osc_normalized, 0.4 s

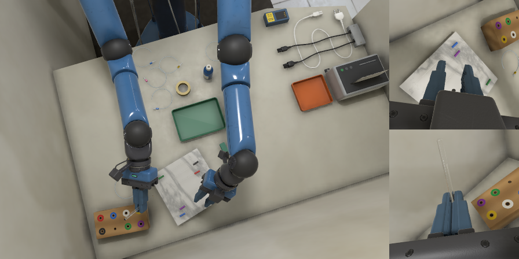R 815 -117 179, 92 -9 -38, -24 -91 -34, 4. L 814 68 138, 41 -50 -76, -50 -82 27, 27. Base. Camera 750 57 1042, -17 1 -98, 10 100 -1

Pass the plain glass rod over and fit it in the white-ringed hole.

[0.095, -0.266, -0.060, -0.364, -0.279, 0.006, 1.00, 0.000, 0.000, 0.000, 0.000, 0.000, 0.000, 0.43, 0.000, 0.000, 0.000]
